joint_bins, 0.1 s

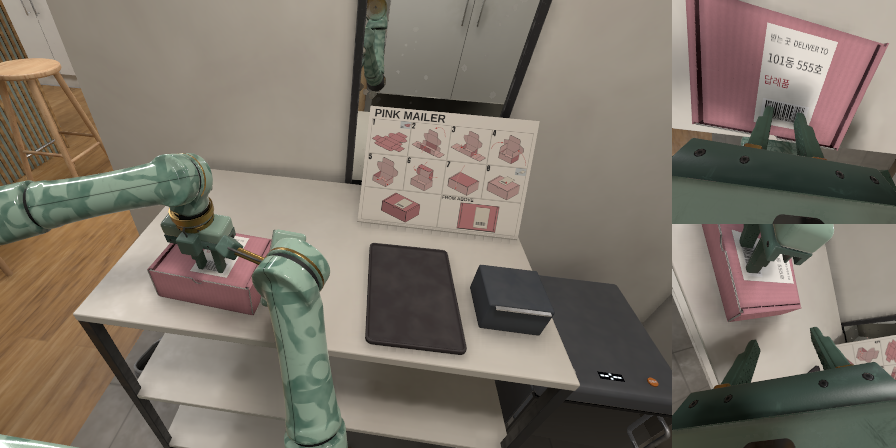R joints 31 8 -11 131 59 -119 -30, 540 -151 144, 70 30 -65, 69 -5 72, 70. L joints 90 6 -78 75 106 -114 100, 569 -8 91, 11 -1 -99, -8 -100 0, 30. Torso joints 225. Base. Camera 110 -288 597, 78 7 -63, 13 -99 5

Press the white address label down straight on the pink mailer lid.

128 128 128 128 128 128 128 162 128 128 128 128 128 128 128 70 128 128 128 128
